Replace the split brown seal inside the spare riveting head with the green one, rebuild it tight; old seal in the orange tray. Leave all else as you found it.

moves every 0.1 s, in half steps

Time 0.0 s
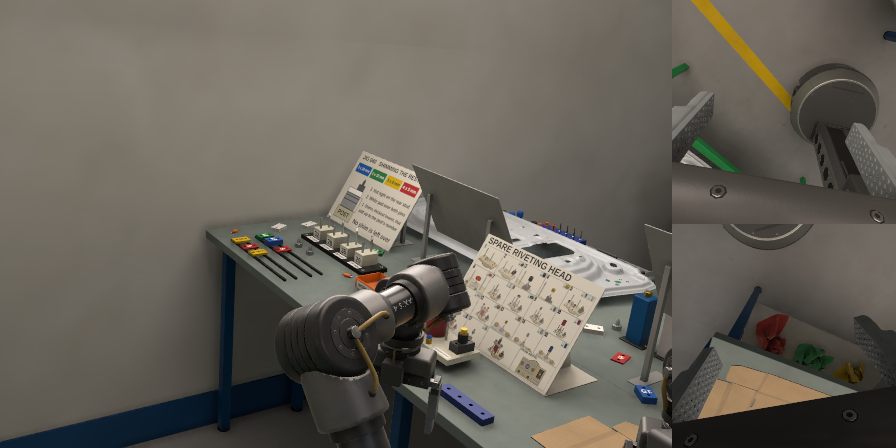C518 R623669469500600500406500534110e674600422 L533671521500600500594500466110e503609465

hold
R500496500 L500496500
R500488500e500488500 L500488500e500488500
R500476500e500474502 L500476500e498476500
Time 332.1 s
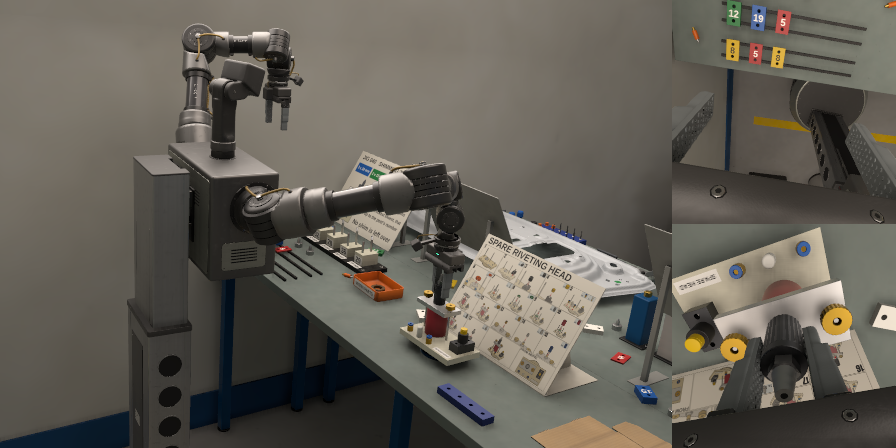C518 R581701722500600500461500592031e557613669 L458626871500600500548500412110e398564849

R502502498500530500500
R500500500
R500498502500492500500
R500498502500456500500
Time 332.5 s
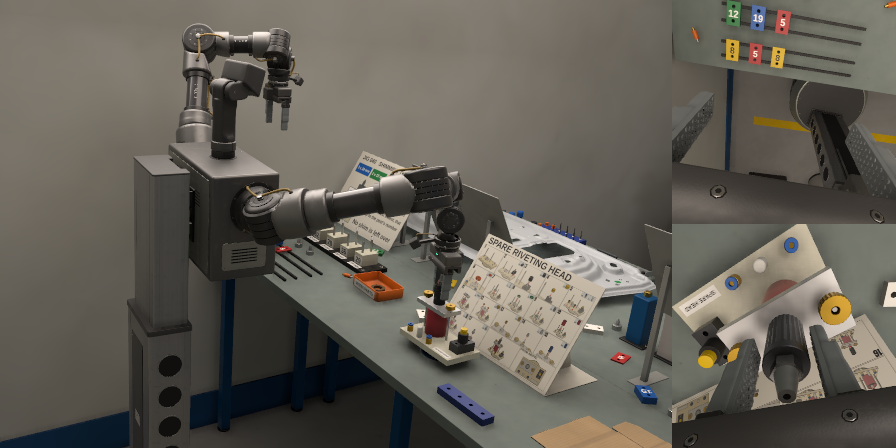C518 R581701722500600500472500596042e557614669 L458626871500600500548500412110e398564849

R500500500500416500500e495482505
R498500500500394500500
R498498500500390500500
R500498500500390500500
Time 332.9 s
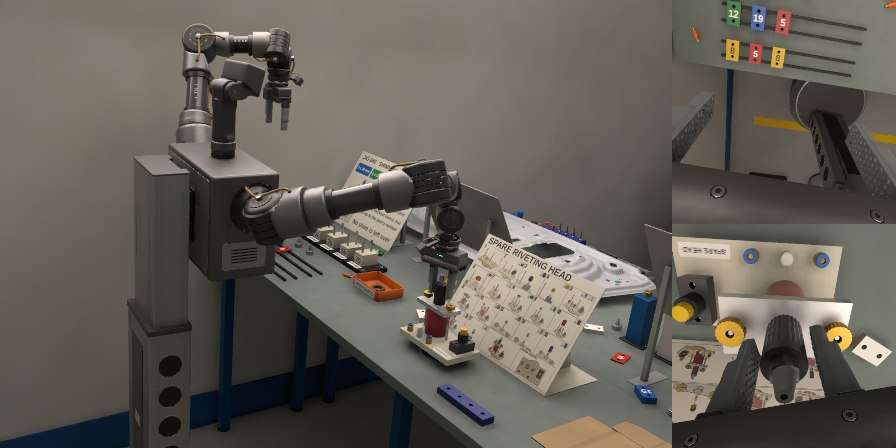C518 R581701722500600500425500566042e556611670 L458626871500600500548500412110e398564849

R500500500500388500500e495482505
R500500500500388500500
R500498500500390500500e500498500
R500500500500390500500
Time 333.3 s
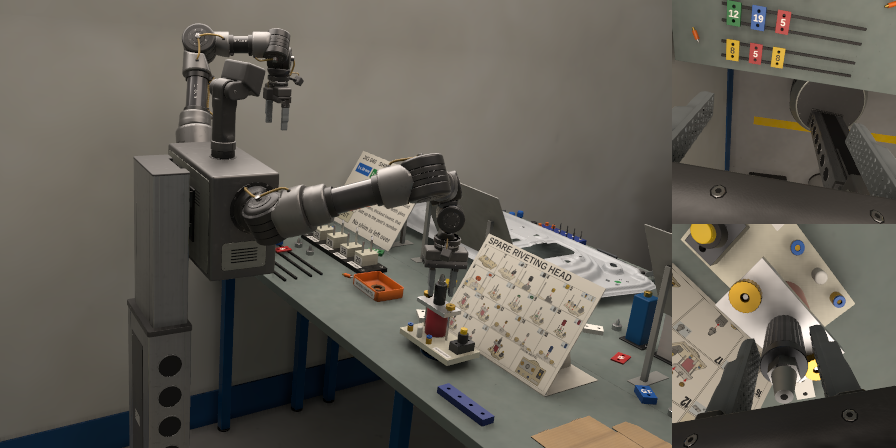C518 R581701722500600500401500483042e556609670 L458626871500600500548500412110e398564849

R500500498500390500500
R500500500500388500500e500502498
R500500500500388500500
R500500500500388500500
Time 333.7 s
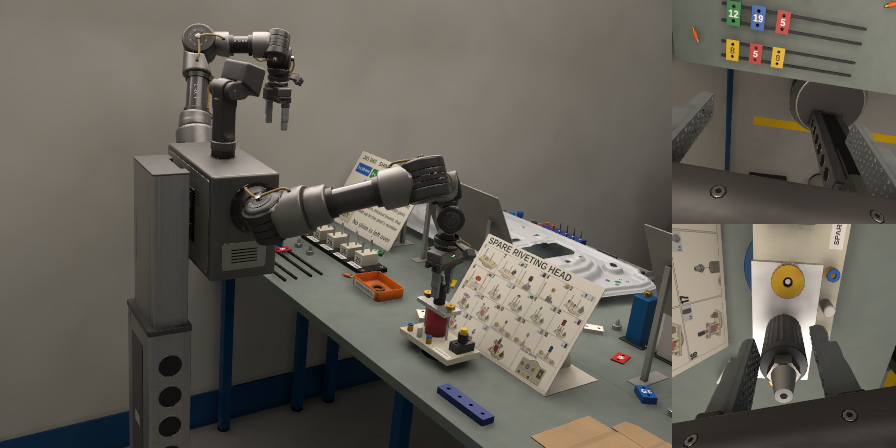C518 R581701722500600500442500419042e556609670 L458626871500600500548500412110e398564849

R500498500500390500500e500500498
R500498500500390500500
R500500500500396500479
R500500500500432500500
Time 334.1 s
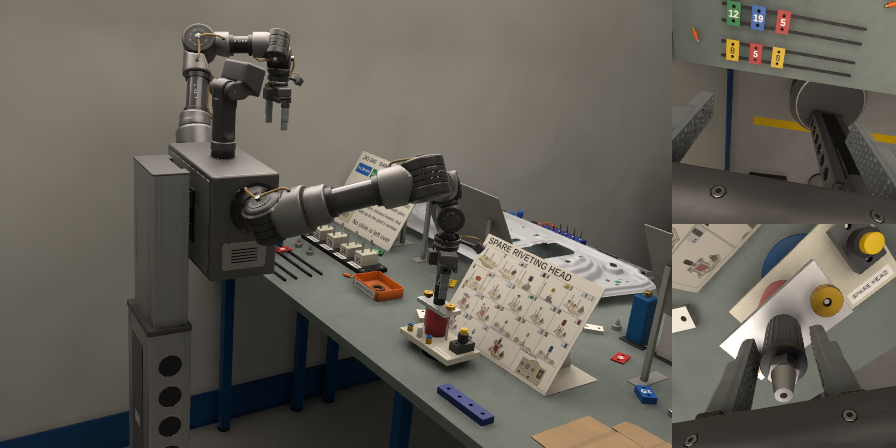C518 R581701722500600500514500401040e556609671 L458626871500600500548500412110e398564849

hold
hold
R500500498500500500500
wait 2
R500500498500548500500
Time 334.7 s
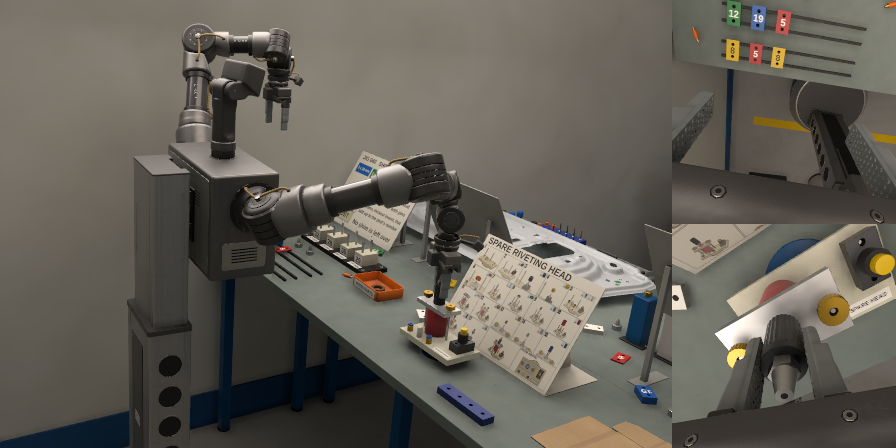C518 R581701722500600500526500404031e556608671 L458626871500600500548500412110e398564849

R500500498500596500500
R500500498500620500500e503512492
R500500498500618498500
R500500498500620498500
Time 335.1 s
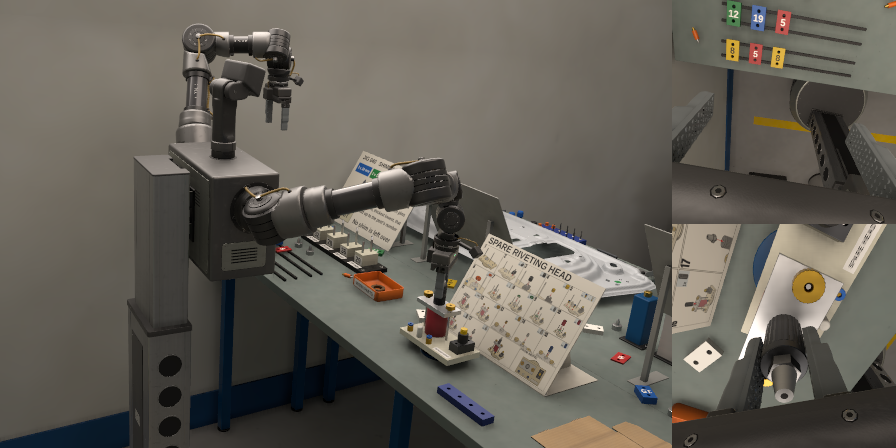C518 R581701722500600500454500411031e557611670 L458626871500600500548500412110e398564849

R500500498500622500500
R500500498500622500500
R500500498500620500500e500498500
R500500498500620500500e496488502
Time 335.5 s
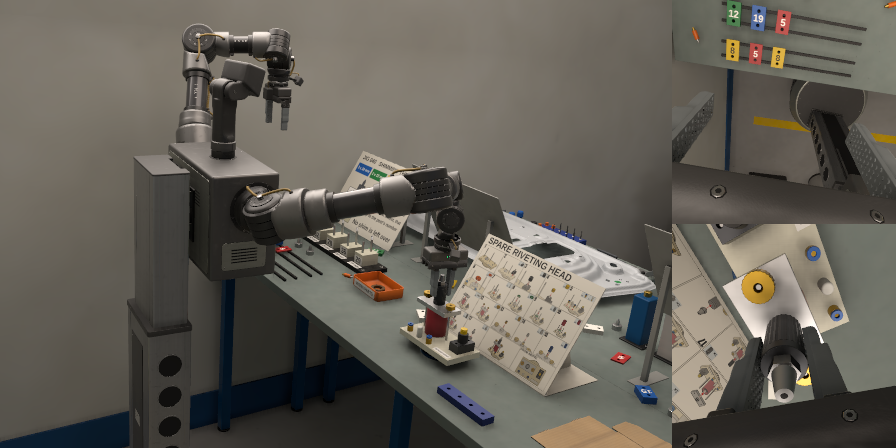C518 R581701722500600500406500466031e557614669 L458626871500600500548500412110e398564849

R500500498500622500500
R500500498500620500500e500500500
R500500498500612500500
R500500498500574500500e498494502
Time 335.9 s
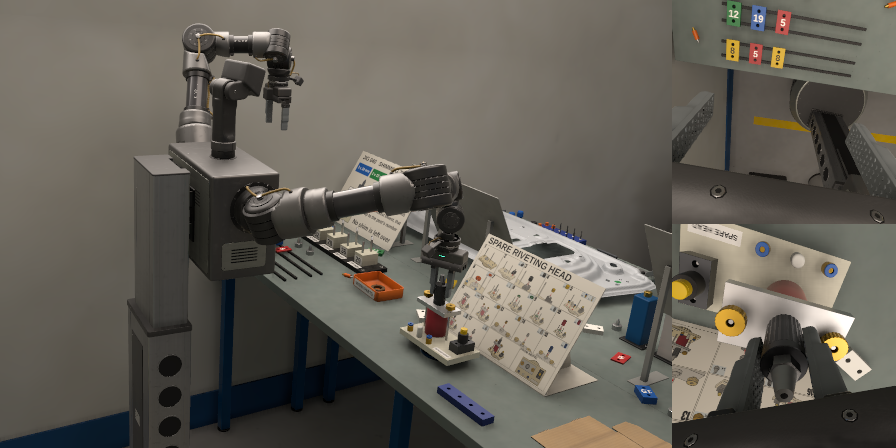C518 R581701722500600500417500556031e557614669 L458626871500600500548500412110e398564849

hold
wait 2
R500500500500502500500
hold
hold
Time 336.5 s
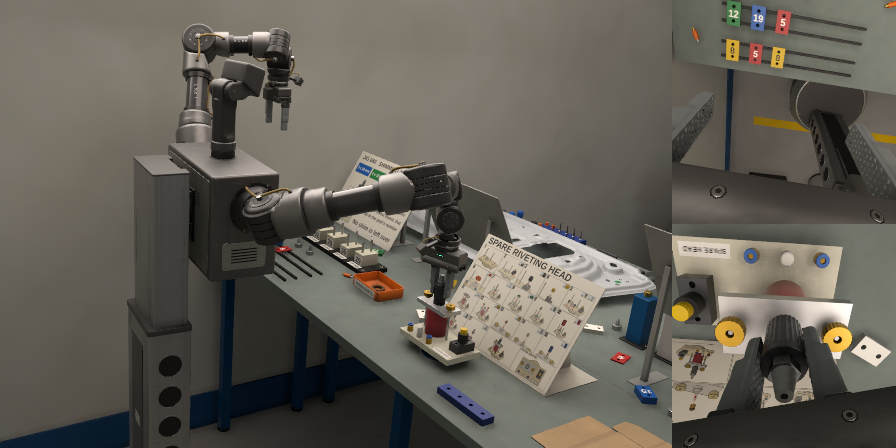C518 R581701722500600500425500566031e557613669 L458626871500600500548500412110e398564849

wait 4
R500500500500510500500
R500500500500516500500
R500500502500516500500
hold
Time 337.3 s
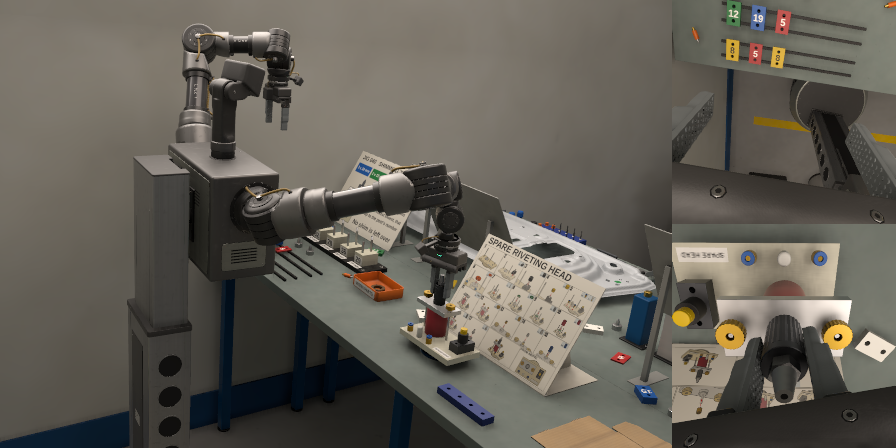C518 R581701722500600500429500570031e557613669 L458626871500600500548500412110e398564849

hold
R500500500500510500500
R500500500500516500500
R500500500500514500500
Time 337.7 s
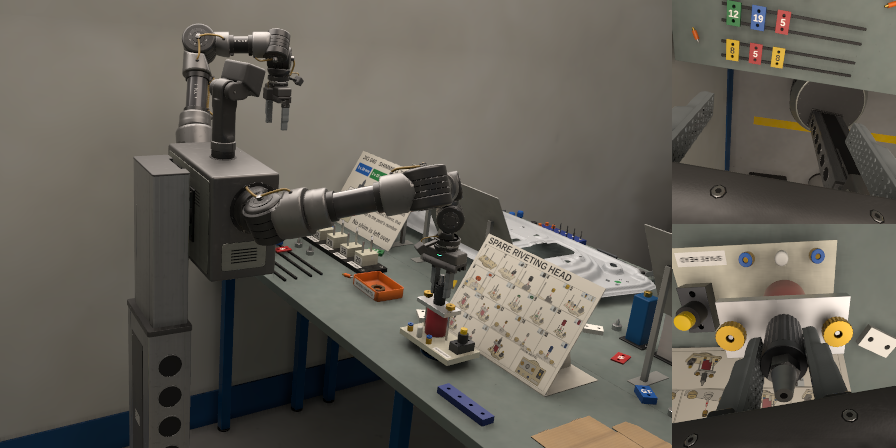C518 R581701722500600500433500574031e557613669 L458626871500600500548500412110e398564849

hold
hold
R500500500500508500500
R500500500500516500500
